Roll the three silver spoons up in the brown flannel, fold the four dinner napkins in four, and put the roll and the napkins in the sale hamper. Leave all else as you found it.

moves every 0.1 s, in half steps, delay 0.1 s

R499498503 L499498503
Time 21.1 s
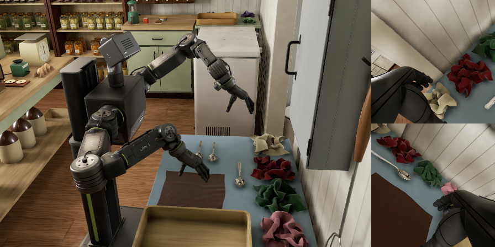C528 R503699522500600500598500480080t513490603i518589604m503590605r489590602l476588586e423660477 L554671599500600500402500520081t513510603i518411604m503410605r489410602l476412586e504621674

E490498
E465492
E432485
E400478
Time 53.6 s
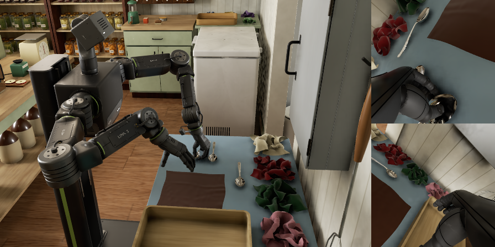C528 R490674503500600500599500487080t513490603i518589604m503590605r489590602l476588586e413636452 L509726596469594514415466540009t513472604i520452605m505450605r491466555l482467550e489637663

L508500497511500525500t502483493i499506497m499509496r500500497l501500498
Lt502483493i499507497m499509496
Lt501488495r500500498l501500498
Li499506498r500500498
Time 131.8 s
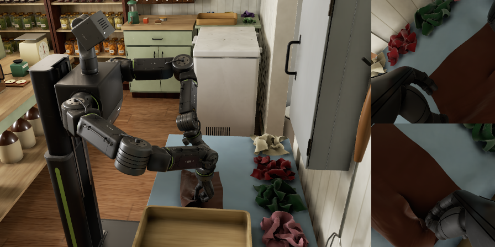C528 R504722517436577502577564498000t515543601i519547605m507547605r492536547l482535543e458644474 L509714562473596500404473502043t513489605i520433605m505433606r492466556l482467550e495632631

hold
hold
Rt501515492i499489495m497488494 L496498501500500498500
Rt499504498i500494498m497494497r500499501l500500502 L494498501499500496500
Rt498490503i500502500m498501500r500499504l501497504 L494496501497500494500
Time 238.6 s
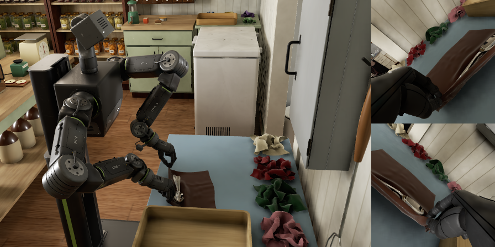C528 R479717513517598500598483501000t516544600i520550607m504536600r492536547l482535543e415645453 L478715565510599499401510506000t516463602i521453605m507457603r491464547l482465543e486619602

R502496502 L502478500
R504496501501500496500 L504476499
R504496501 L506478499500498500500
R504498501501500496500 L506482501
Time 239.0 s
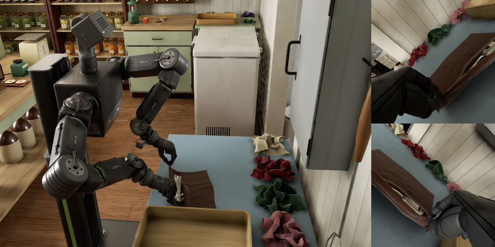C528 R480717513518598500598482501000t516544600i520550607m504536600r492536547l482535543e415646453 L479712565511599499401511505000t516463602i521453605m507457603r491464547l482465543e486617603

R504498501499500496500 L508486501502498500500
R506500501499500496500 L510490501500498498500
R508500501499500496500 L512494500500496498500
R510500503499500496500 L516500500500496498500
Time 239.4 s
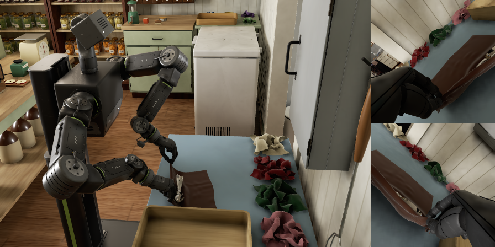C528 R481717513520598500598480500000t516544600i520550607m504536600r492536547l482535543e415646453 L480710565511599500401511504000t516463602i521453605m507457603r491464547l482465543e486615604

R512500502499500496500 L520502501500496498500
R514502502499500496500 L525506503499496496500
R516502502 L527506503499496496500
R516504502499500496500 L527508503499496496500
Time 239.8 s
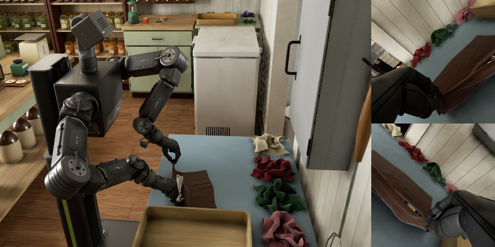C528 R483717513522597500597478501000t516544600i520550607m504536600r492536547l482535543e416646454 L483710564512599500401512502000t516463602i521453605m507457603r491464547l482465543e487615605

R514502502 L525508503499496496500e507514509
R512502502 L521506503499496496500e507514509
R510502503500500498500 L516506502
hold
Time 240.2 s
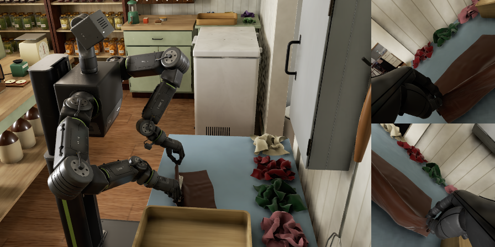C528 R486718513524597500597476501000t516544600i520550607m504535600r492536547l482535543e418647454 L487711565514599500401514500000t516463602i521453605m507457603r491464547l482465543e488617606

hold
hold
hold
hold
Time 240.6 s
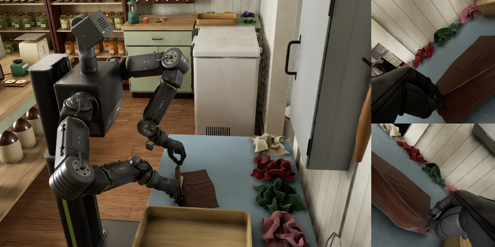C528 R487718513524597500597476501000t516544600i520550607m504535600r492536547l482535543e419647454 L488712564514599500401514499000t516463602i521453605m507457603r491464547l482465543e488618607

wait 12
R502498502 L504502503
R508500501500500502500 L510506503e508512511
R512500502 L516510502e510520515
R516502502501500504500 L522514501e513526521
R516502502e521496503 L522518501e515528522
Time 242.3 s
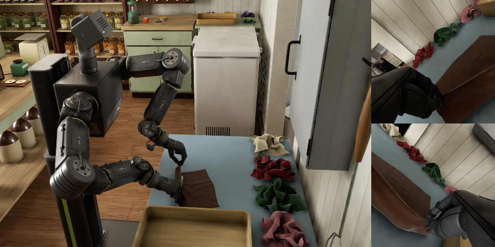C528 R487718513523597500597477500000t516544600i520550607m504535600r492536547l482535543e420647454 L490713565514599500401514500000t516463602i521453605m507457603r491464547l482465543e489619608

R516502502499500504500 L520518501e513530521
R514504502499500504500 L516520502500500500500e510528515
R512504502499500504500 L512518500e508530511
R510506503501500504500 L510520501
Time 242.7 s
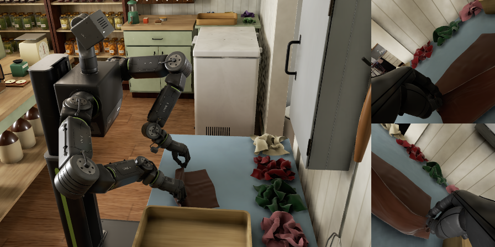C528 R490719513521598500598479501000t516544600i520550607m504535600r492536547l482535543e423647455 L493715564514599500401514499000t516463602i521453605m507457603r491464547l482465543e491623610

R510506503501500504500 L508520499
R508508503501500504500 L506520501
R508508503 L504520501
R506506501 L504516501e505520507
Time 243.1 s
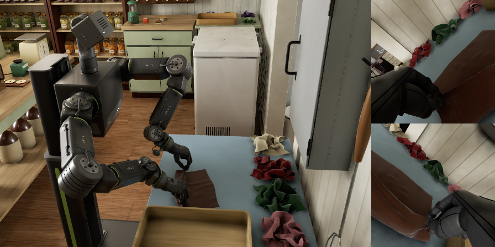C528 R492720513519598500598481501000t516544600i520550607m504535600r492536547l482535543e425647455 L495719564514599500401514499000t516463602i521453605m507457603r491464547l482465543e491627611

R504506501500500502500 L502512500
hold
hold
hold
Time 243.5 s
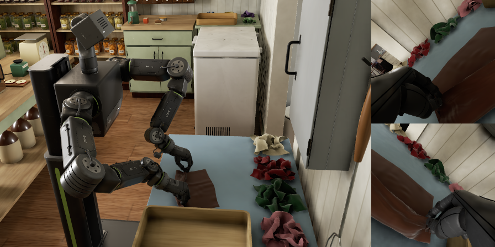C528 R493721513518598501598482501000t516544600i520550607m504535600r492536547l482535543e426647456 L495721564514599500401514500000t516463602i521453605m507457603r491464547l482465543e492630612

hold
R498498502
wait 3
R502502502498500502500 L500504502500500502500
R506506501499500506500 L502508502e506514515
R510510501499500508500 L504512503499500504500e507524521
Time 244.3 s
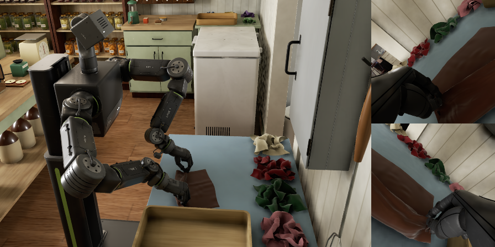C528 R493721513517598500598483501000t516544600i520550607m504535600r492536547l482535543e426647456 L495721564514599500401514500000t516463602i521453605m507457603r491464547l482465543e492630612

R512510500499500510500 L506514503499500506500e507530525
R512510500499500510500 L506514503e507528523
R510508501499500508500 L504514501499500504500e507522519
R504506501499500506500 Le504516514
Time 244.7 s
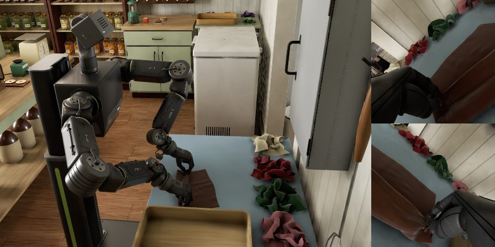C528 R495723513512599500599488501000t516544600i520550607m504535600r492536547l482535543e429647457 L496724564511599500401511499000t516463602i521453605m507457603r491464547l482465543e493633615

hold
hold
R500500500
hold
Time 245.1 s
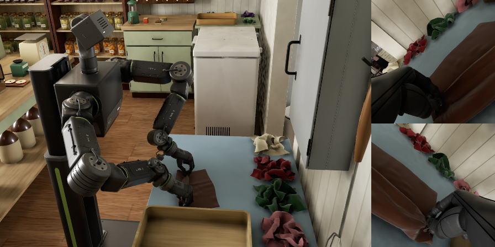C528 R495724513510599500599490501000t516544600i520550607m504535600r492536547l482535543e430647457 L497725564510599500401510499000t516463602i521453605m507457603r491464547l482465543e493636617

hold
hold
L500498502500500502500
R500498502500500502500t499511494i497483493m501500500r500500501l500500501 L502498502t500483492i497512495m498507497r500500501l500501501
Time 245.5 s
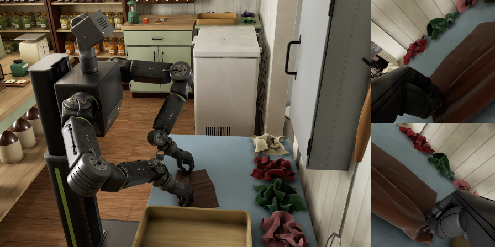C528 R495724513510599500599490501000t516544600i520550607m504535600r492536547l482535543e430647457 L497725564510599500401510499000t516463602i521453605m507457603r491464547l482465543e493636617

R502498502t498498500i499492496m501508503r500499503l501498502 L504498501501500504500t498495498i498505498m499500499r500503503l501502502
R506498501501500504500t497489504i500497498m501511505r500498507l501498505 L506498503501500504500t497506502i499499500m499495502r500502505l501503505
R508498501t496481505i499503499m500517505r500499504l500499505 L506498503501500504500t496512502i499494500m499489502r500501507l501501506
R508498503501502504500t495482505i499499499m500515506l500500504 L506498503501500506500t496510502i499497500m499492502
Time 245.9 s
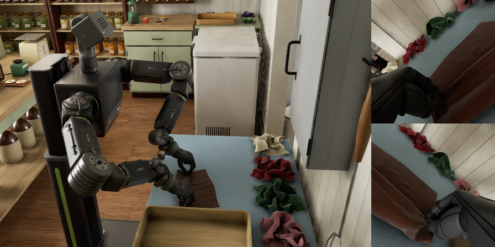C528 R496724513509600500600491501000t516541601i521551606m505539601r492534552l482533546e431647457 L497725564509600500400509499000t515465603i520452605m506454604r492466551l482467546e493635617

R508498503499502506500t495478503i499505499m500518504r500500502 L508498501501500506500t498511501i500493500m499491501
R508496503499500506500t498494501i500501500m500504501 L508496501501500506500t500503500i500498500m500498500r500500502l500500501
R510492503499500506500t500496499i500505500m500504499l500500501 L510490501499500506500t500505500i500495500m500496500
R512484502501498506500t501502499i500502500m500499499r500500502 L510484501499498506500t500501500i500498500m500499500
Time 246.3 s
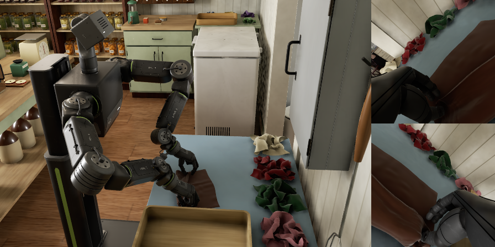C528 R497724513506600500600494500021t512521605i520553605m505556606r492534554l482533549e432646458 L499724564505600501400505500017t512475604i520446605m505446606r492466555l482467550e494635618

R515474504501496508500t501498499i500505500m500502499 L510474501499496508500t500504500i500496500m500496500
R515468506499494508500t500499500i500503500 L512468500501496508500t500502500i500498500m500498500
R519468508499494506500t500497500i500504500m500503500 L512468500501494506500t500504500i500496500m500496500
R521472507499494506500t500497500 L514472500499494504500t500502500i500498500m500498500
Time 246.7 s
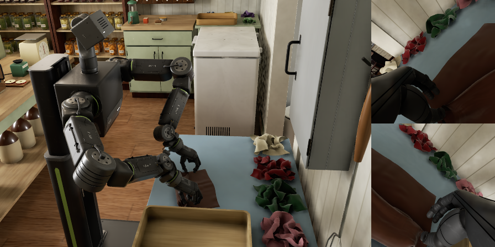C528 R500721513502600500600498502024t513521604i520558605m505558605r492534556l482533550e434644458 L501721564501600501400501498023t512479604i520443605m505442606r492466556l482467550e494632621

R529482508501494504500 L518482502498494502500t500502500i500498500m500498500
R538490509500492502500i500501500m500501500 L522492501498494502500t500502500i500499500
R548498514500492500500 L530498500500494500500i500499500e500500500
R556502515500490498500t500499500i500501500m500501500 L534502502500492500500i500499500m500499500e500500498
